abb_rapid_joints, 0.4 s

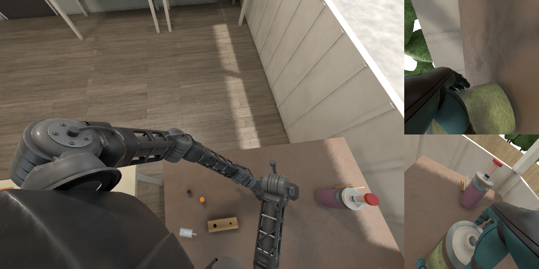R joints 12 13 -38 97 -20 -96 85, 489 -159 174, 1 0 -100, 63 -78 0, 72, tips 15 -12 123, 15 106 123, 7 43 74, -10 41 66. L joints 33 3 -85 49 1 13 -35, 483 -159 63, 78 -39 -49, 45 90 0, 96, tips 16 18 120, 21 -111 122, 4 -111 123, -12 -112 119. Torso joints 583. Base. Head 52 69. Camera 195 44 921, 22 28 -93, 78 -62 0
T_ROB_R: MoveAbsJ [11.6,12.5,-37.6,96.9,-20.4,-95.9,85.1], vmax, fine, tool0;
T_ROB_R: g_MoveTo 71.8;
T_ROB_R: Set_thumb [15.1,-12.4,122.9];
T_ROB_R: Set_index [15.0,105.6,123.3];
T_ROB_R: Set_middle [6.6,43.2,73.9];
T_ROB_R: Set_ring [-9.8,40.6,65.9];
T_ROB_L: MoveAbsJ [33.1,3.1,-84.9,48.6,0.9,13.1,-35.2], vmax, fine, tool0;
T_ROB_L: g_MoveTo 96.0;
T_ROB_L: Set_thumb [15.6,17.5,120.5];
T_ROB_L: Set_index [20.9,-111.0,121.6];
T_ROB_L: Set_middle [4.3,-111.3,122.7];
T_ROB_L: Set_ring [-12.1,-111.8,118.8];
Set_torso [582.8];
Set_base [0.0,0.0,0.0];
Set_head [51.6,68.8];

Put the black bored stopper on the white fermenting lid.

T_ROB_R: MoveAbsJ [12.0,12.1,-36.8,99.2,-20.2,-99.1,84.1], vmax, fine, tool0;
T_ROB_R: Set_thumb [15.9,-12.1,122.5];
T_ROB_R: Set_index [15.0,105.7,123.3];
T_ROB_R: Set_middle [6.6,43.2,73.6];
T_ROB_R: Set_ring [-9.9,40.8,65.3];
T_ROB_L: MoveAbsJ [30.7,7.8,-82.9,58.1,0.4,8.1,-36.9], vmax, fine, tool0;
T_ROB_L: Set_thumb [15.5,21.5,117.5];
T_ROB_L: Set_index [20.9,-115.0,118.6];
T_ROB_L: Set_middle [4.3,-115.3,119.7];
T_ROB_L: Set_ring [-12.1,-115.8,116.8];
Set_base [0.0,0.1,0.0];
